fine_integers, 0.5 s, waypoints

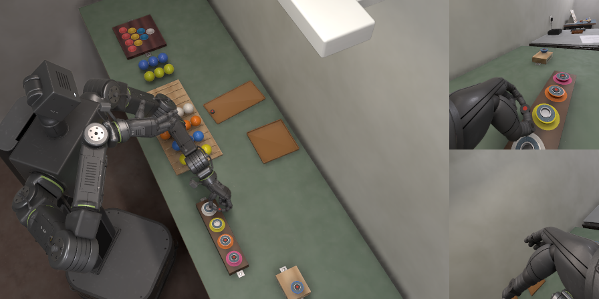R 346 112 585, 2 96 -28, 100 -3 -4, 81, tips 13 -10 103, 18 89 104, 3 90 105, -11 90 102, -24 88 86. L 511 93 64, 8 -53 -84, -99 -16 1, 7, tips 15 -25 91, 15 -51 92, 5 -37 56, -9 -35 50, -18 -34 45. Base. Camera 844 -605 1729, -21 48 -85, 94 34 -3
34598,11206,58487,-14564,-13625,-10479,8060,1253,-1035,10329,1775,8899,10427,330,8962,10528,-1055,8990,10218,-2363,8786,8575,51125,9274,6392,20571,-17522,5944,668,1501,-2460,9055,1526,-5089,9165,534,-3687,5571,-864,-3518,4985,-1783,-3362,4501,0,0,0

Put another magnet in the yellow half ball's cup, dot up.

34561,11228,58521,-14547,-13631,-10489,8060,1252,-1034,10330,1776,8898,10428,330,8961,10529,-1056,8989,10218,-2363,8785,8576,51561,5174,4192,19842,-18177,5785,310,1424,-2667,8955,1518,-4694,9045,533,-3688,5562,-876,-3536,4974,-1813,-3356,4586,18,-13,0
